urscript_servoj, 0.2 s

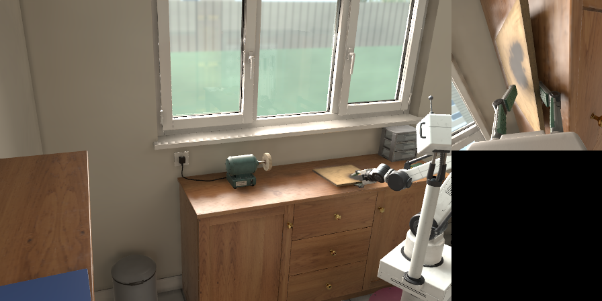R joints 5 -19 128 -30 38 -54, 493 -116 831, 76 -37 -53, -48 23 -85, 45. Torso joints 24. Base. Camera -554 1881 1808, 68 -64 -36, -68 -73 1
servoj([0.0854, -0.3402, 2.2421, -0.5207, 0.6585, -0.9465])
rq_move(164)
set_torso([0.024])
set_base([0.000, 0.000, 0.0000])

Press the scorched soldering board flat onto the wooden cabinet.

servoj([0.1239, -0.3474, 2.1075, -0.3090, 0.8347, -1.1220])
rq_move(159)
set_base([0.000, 0.000, 0.0002])
